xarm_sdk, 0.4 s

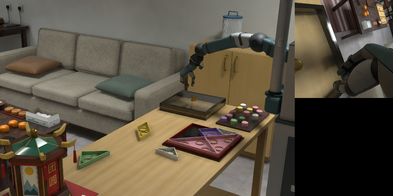R 187 737 117, 34 -13 -93, -33 91 -24, 13, tips 15 32 124, 21 60 125, 5 60 125. Base. Camera -1877 -297 834, 79 51 -33, 54 -84 1
arm.set_servo_cartesian([187.4, 736.7, 116.7, -165.4, 15.5, -156.2])
arm.set_gripper_position(115)
arm.move_thumb(15.3, 32.4, 124.3)
arm.move_index(21.0, 60.4, 125.2)
arm.move_middle(4.6, 60.4, 125.2)
base.move(0.0, 0.0, 0.0)

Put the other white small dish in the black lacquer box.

arm.set_servo_cartesian([186.3, 736.6, 117.5, -165.4, 15.5, -156.2])
arm.set_gripper_position(114)
arm.move_thumb(15.4, 31.8, 124.1)
arm.move_index(21.0, 60.6, 125.8)
arm.move_middle(4.1, 60.9, 125.4)
base.move(-0.7, 0.0, 5.2)
